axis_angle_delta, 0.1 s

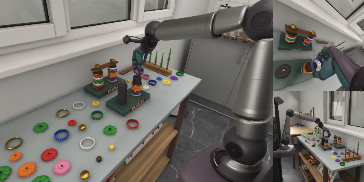R 588 54 175, 0 0 -100, 96 -27 0, 48, tips 16 14 124, 21 77 126, 4 78 126, -12 72 121, -28 74 109. Base. Camera -56 505 536, 69 -49 -53, -54 -84 8

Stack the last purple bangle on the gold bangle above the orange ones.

position: 0.1 0.0 -1.0; gripper: 3.4; thumb: 0.0 0.5 0.0; index: 0.0 -0.1 0.0; middle: 0.0 -0.3 0.0; ring: 0.0 0.0 0.0; little: 0.0 0.0 0.0
base: 0.0 0.0 0.0
